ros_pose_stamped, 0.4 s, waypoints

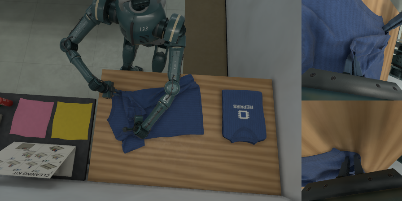R 431 -32 797, -15 48 -87, -95 -30 0, 14. L 551 152 810, -36 -39 -85, -87 -20 46, 2. Base. Camera 646 311 2018, -20 -9 -98, -36 93 -1
right_pose: {position: {x: 0.4306, y: -0.0323, z: 0.7975}, orientation: {x: -0.778, y: 0.572, z: 0.208, w: 0.154}}
right_gripper: {position: 0.0136}
left_pose: {position: {x: 0.5508, y: 0.1522, z: 0.8096}, orientation: {x: 0.773, y: -0.571, z: -0.028, w: 0.275}}
left_gripper: {position: 0.0024}
base: {forward: 0.0000, left: 0.0000, turn_left: 0.000}

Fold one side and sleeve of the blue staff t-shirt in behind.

right_pose: {position: {x: 0.4303, y: -0.0323, z: 0.7935}, orientation: {x: -0.778, y: 0.573, z: 0.207, w: 0.153}}
left_pose: {position: {x: 0.5527, y: 0.1530, z: 0.8037}, orientation: {x: 0.777, y: -0.570, z: -0.023, w: 0.268}}
left_gripper: {position: 0.0000}
base: {forward: -0.0001, left: 0.0001, turn_left: 0.000}
